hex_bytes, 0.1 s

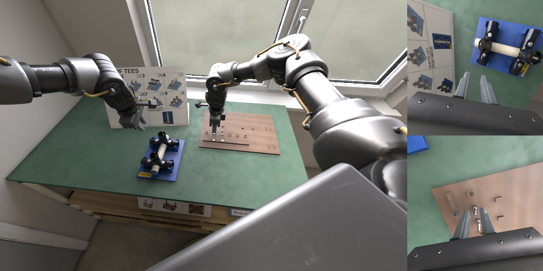R 55 606 540, 0 100 0, 11 1 99, 22. L -252 486 453, 3 97 26, -11 26 -96, 24. Base. Camera 654, 0 77 63, 100 0 0

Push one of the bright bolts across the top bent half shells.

800800800800800800FF6800800800800800800C82800800800
